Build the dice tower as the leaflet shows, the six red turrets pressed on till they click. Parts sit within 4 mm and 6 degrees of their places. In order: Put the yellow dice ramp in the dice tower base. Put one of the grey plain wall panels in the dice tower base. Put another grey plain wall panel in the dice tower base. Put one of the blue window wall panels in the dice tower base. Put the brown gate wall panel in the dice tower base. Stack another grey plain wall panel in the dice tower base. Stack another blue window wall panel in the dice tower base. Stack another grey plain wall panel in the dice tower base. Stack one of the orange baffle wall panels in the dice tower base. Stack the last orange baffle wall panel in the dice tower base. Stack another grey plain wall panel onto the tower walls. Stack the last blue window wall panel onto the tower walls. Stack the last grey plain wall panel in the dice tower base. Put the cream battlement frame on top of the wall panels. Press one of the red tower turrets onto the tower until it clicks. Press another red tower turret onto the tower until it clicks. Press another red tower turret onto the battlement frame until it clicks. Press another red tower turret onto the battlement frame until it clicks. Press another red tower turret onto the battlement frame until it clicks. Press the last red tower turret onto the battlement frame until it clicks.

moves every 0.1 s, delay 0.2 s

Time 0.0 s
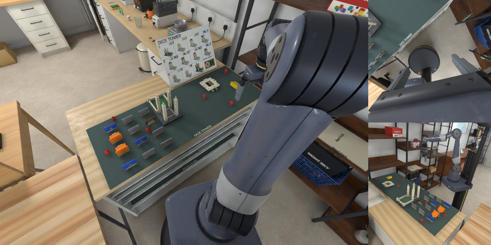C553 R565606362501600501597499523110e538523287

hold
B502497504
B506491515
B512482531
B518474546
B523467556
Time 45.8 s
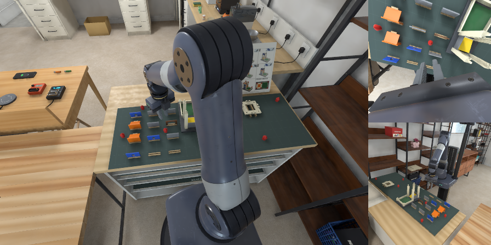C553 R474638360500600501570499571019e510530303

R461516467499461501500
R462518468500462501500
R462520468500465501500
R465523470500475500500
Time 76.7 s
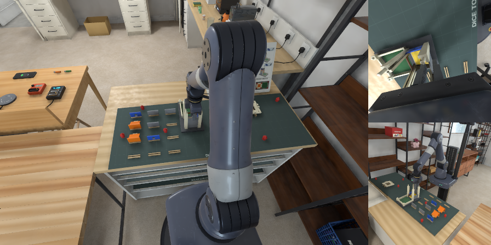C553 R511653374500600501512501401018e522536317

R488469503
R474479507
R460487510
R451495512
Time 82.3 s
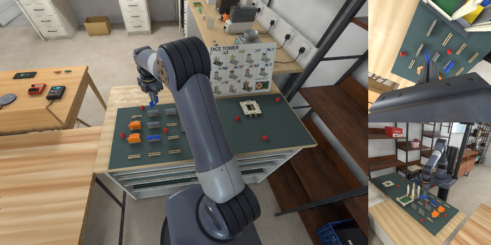C553 R464638389500600501587501450003e500546322

R550479490500464499500
R551483490500474500500
R549488491500484500500
R540497492
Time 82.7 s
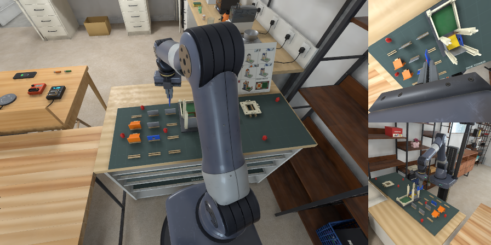C553 R485629385500600501600500502003e512536314

R528505494500498499500
R516508497
R506507499
hold
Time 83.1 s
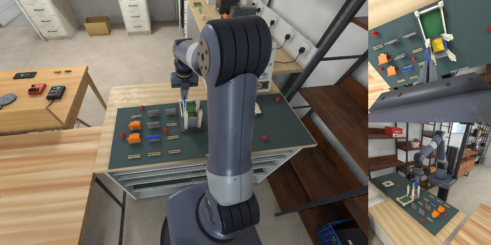C553 R500628382500600501599500511003e519531309

hold
hold
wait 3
R501505500500500501500
R501511500
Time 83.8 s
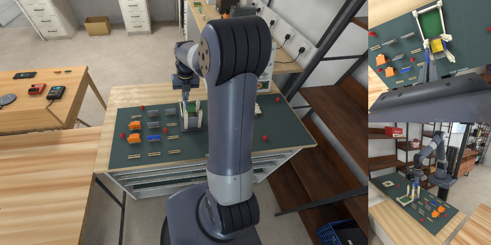C553 R501630382500600501599500511003e519532310

R501514500
R500514500
R500512500
R501507500
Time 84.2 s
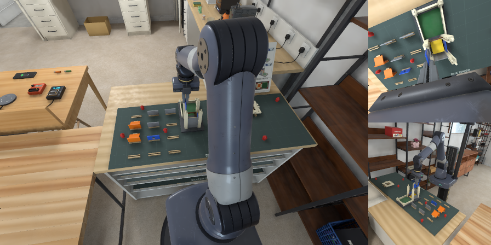C553 R501635382499600501599500511003e519533312

R501502499
hold
hold
hold
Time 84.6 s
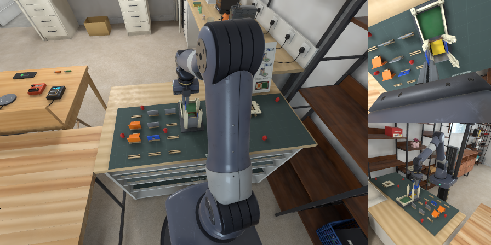C553 R501637382499600501599500511003e519534313

R501505499
R501511499
R501521500
R500528500
R500530499
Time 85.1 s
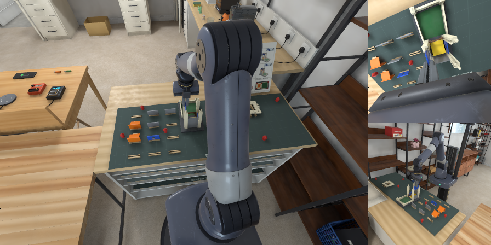C553 R501641382499600501599500511003e519534314

R501529499
R501523499
R501515499
R501508499
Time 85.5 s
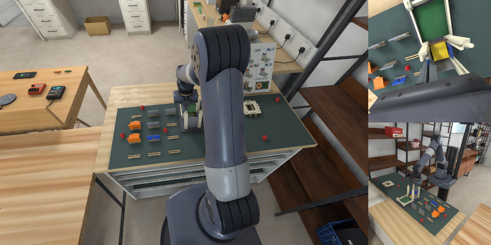C553 R501654382500600501599500511003e517539321

R501505499
hold
R500502499
hold
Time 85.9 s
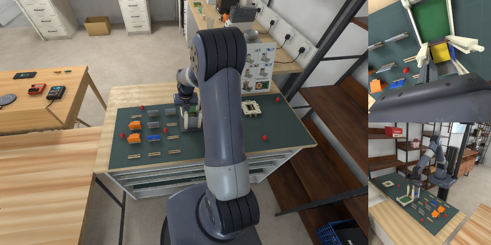C553 R501657383499600501599500511003e516541323

hold
R501502499499500500515
hold
hold
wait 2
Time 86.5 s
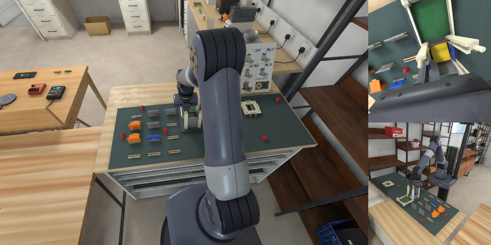C553 R501658382500600500599500511013e516541323

hold
R500492500
R500484500
R501471499
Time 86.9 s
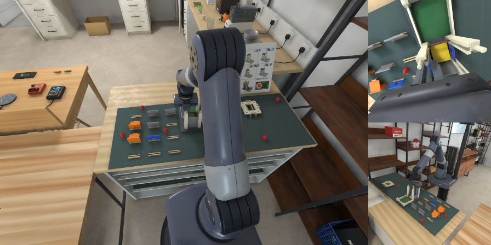C553 R501658382500600500599500511018e516541323

R500461499
R496457501500502500500
R489460504500506500500
R478471508500516500500
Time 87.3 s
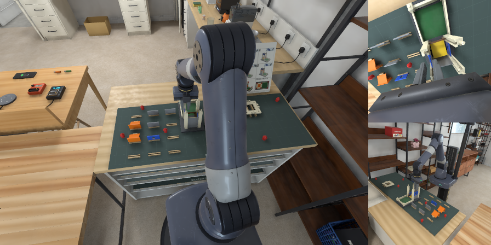C553 R501644382499600501599500511018e518537318

R469484510500527500500
R465495512500534500500
R465503512500536500500
R465509512499537500500
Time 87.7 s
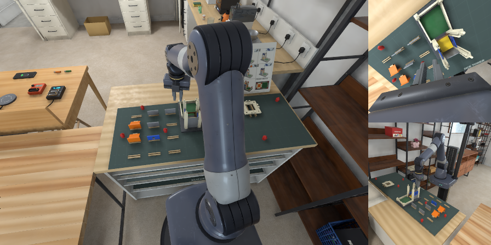C553 R490634386500600501598500482018e515536315

R466513511499537500500
R468516511500537500500
R469518510501538500500
R470520510501538500500
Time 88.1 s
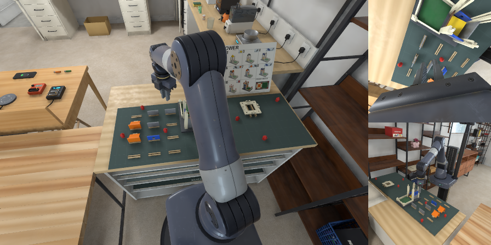C553 R475638391500600500574500433018e507543322

R472523509500536500500
R473529509500530500500
R475532508501522501500
R482529505501512501500
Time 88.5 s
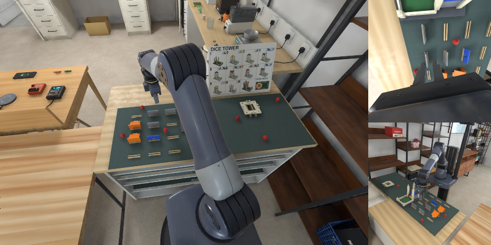C553 R462648396500600499528499404018e499552328

R490524503
R496516501500501500500
R500509500
hold
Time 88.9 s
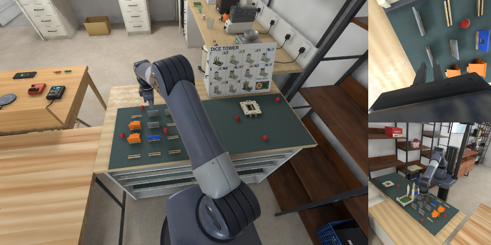C553 R455660398500600500513500401018e493562333

hold
R501499499
hold
hold
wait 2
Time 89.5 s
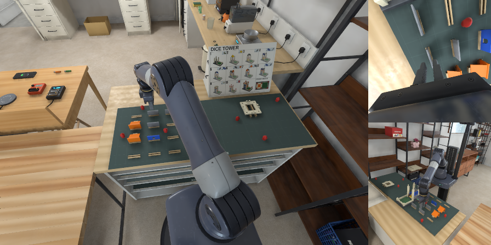C553 R454661398500600500513500401018e492564334

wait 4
R501505499
R501512498
R501518498501500500500
R501519498
R501514499
R501507499
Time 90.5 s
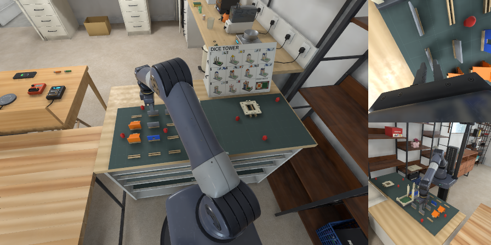C553 R454666398500600500513500401018e491566335

R501503499
hold
hold
R501498500500500500482
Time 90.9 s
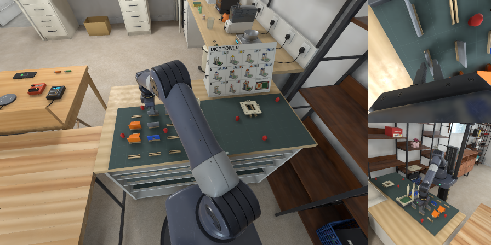C553 R454671398500600501513501401018e491568336

hold
hold
hold
hold
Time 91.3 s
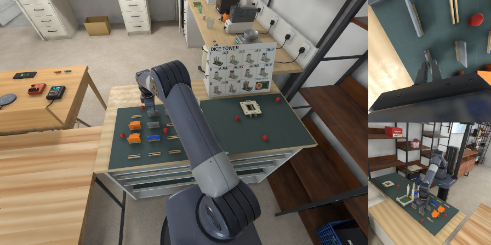C553 R454671398500600501513501401009e491568336

hold
R501492499
R502483499500499500500
R507470498500496500500
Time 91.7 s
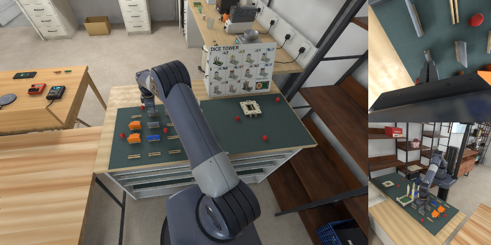C553 R454671398500600500513500401003e491568336

R514460497500492500500
R523456495500482500500
R530457493500471500500
R536461492500465500500
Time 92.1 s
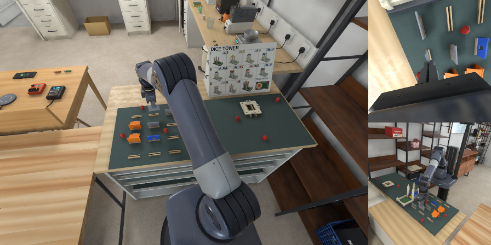C553 R458657397500600501522501403003e494561333

R539465491499462500500
R541469491499462500500
R543471490500462500500
R545474490500461500500
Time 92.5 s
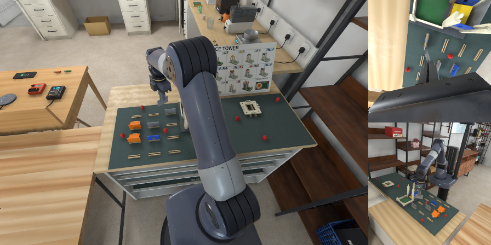C553 R474641394500600501569501427003e504547325

R546476490500461500500
R547479489500462500500
R549482488500464499500
R550487489500473499500
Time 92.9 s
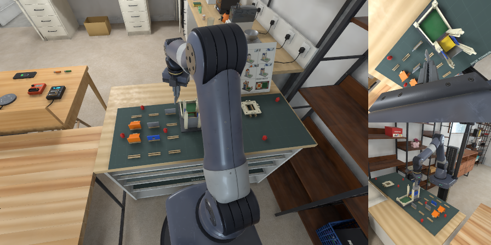C553 R493630390499600501597501476003e514537318

R549492489500483500500
R539501491500492500500
R526508494
R513510497
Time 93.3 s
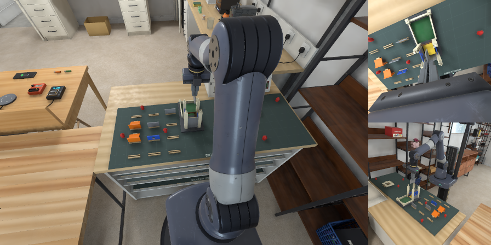C553 R514626385499600501599501511003e524532310

R505507498
R502504499
hold
hold
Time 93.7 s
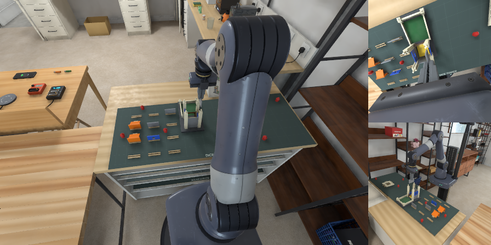C553 R519630384500600501599500512003e526531310

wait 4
R500505499
R500511499
R500515500
R500515500
